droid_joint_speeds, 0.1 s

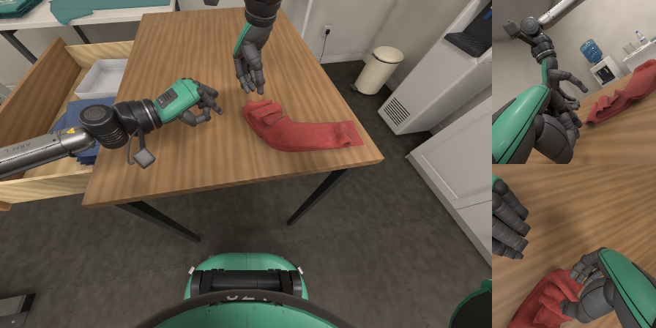R joints 121 17 -106 74 107 -76 19, 562 -19 910, -38 -26 -89, 73 51 -46, 36, tips 15 21 125, 21 73 125, 4 72 125, -12 73 121, -28 75 109. L joints 64 73 -70 126 -26 2 97, 500 69 891, 41 -58 -70, -42 57 -71, 0, tips 21 -44 81, 17 -48 125, 6 -44 74, -10 -40 66, -22 -39 60. Torso joints 162. Base. Head 0 46. Camera 177 0 1185, 51 0 -86, 0 -100 0

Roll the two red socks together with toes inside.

[-0.18, -0.61, -0.04, -0.99, 0.16, -0.60, -0.36, 0.62, 0.000, 0.000, 0.000, 0.000, 0.000, 0.000, 0.000, 0.000, 0.000, 0.000, 0.000, 0.000, 0.000, 0.000, 0.000, 0.00, 0.00, 0.00, 0.00, 0.00, 0.00, 0.00, 1.00, 0.000, 0.000, 0.000, 0.000, 0.000, 0.000, 0.000, 0.000, 0.000, 0.000, 0.000, 0.000, 0.000, 0.000, 0.000, 0.000, 0.000, 0.000, 0.00, 0.00, 0.00]
